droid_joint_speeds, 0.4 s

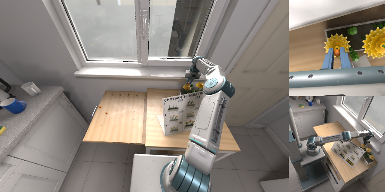R joints 32 63 40 48 -37 70 8, 753 -208 193, 15 -3 -99, -17 -99 1, 14. Torso joints 536. Base. Head 3 46. Camera 4 154 769, 70 3 -72, 5 -100 0

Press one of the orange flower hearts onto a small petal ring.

[0.00, 0.02, -0.01, 0.03, 0.00, -0.04, 0.01, 1.00, 0.000, 0.000, 0.000, 0.000, 0.00, 0.00]
